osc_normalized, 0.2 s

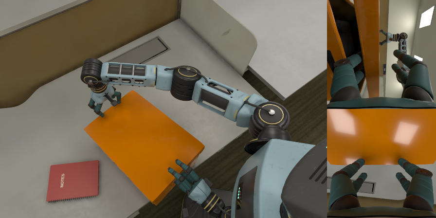R 619 -333 192, 0 0 -100, 56 83 0, 70, tips 19 -43 131, 19 43 131, -19 43 131, -19 -43 131. L 306 -113 231, 84 -54 1, 0 1 100, 51, tips 18 33 131, 19 -34 131, -19 -34 131, -19 32 131. Camera 310 71 995, 9 -47 -88, -98 -18 0

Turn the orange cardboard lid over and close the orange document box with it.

[-0.010, 0.008, -0.022, 0.000, 0.000, 0.000, -0.25, 0.000, 0.000, 0.000, 0.000, 0.000, 0.000, 0.000, 0.000, 0.000, 0.000, 0.000, 0.000, 0.000, 0.000, 0.000, 0.000, 0.000, 0.000, 0.10, 0.000, 0.000, 0.000, 0.000, 0.000, 0.000, 0.000, 0.000, 0.000, 0.000, 0.000, 0.000]
